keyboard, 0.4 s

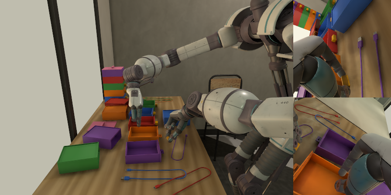R -53 412 890, 2 100 1, -2 1 -100, 2, tips 22 42 153, 24 75 155, 8 54 93. L 96 470 838, -46 89 -8, 26 4 -97, 10, tips 21 -35 153, 24 -77 155, 9 -55 80. Base. Camera 509, -1 31 95, 100 3 0

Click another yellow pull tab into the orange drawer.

L> d2 r1 w8 i4 l15 x10 middle 0 -1 -1
